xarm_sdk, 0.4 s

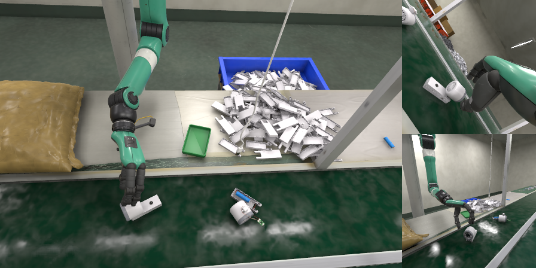R 448 -469 856, 26 -60 -76, 82 -28 50, 69, tips 21 13 154, 30 103 155, 6 103 155. Camera 766 -595 1532, -35 50 -79, 76 64 7
arm.set_servo_cartesian([447.7, -468.9, 856.0, 146.5, 24.5, 55.7])
arm.set_gripper_position(494)
arm.move_thumb(21.2, 13.2, 153.5)
arm.move_index(30.2, 102.6, 154.6)
arm.move_middle(5.7, 102.8, 154.8)

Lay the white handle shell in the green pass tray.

arm.set_servo_cartesian([440.6, -466.5, 870.6, 146.6, 24.5, 55.7])
arm.set_gripper_position(497)
arm.move_thumb(21.3, 12.4, 153.5)
arm.move_index(30.2, 102.9, 154.6)
arm.move_middle(5.7, 103.0, 154.8)
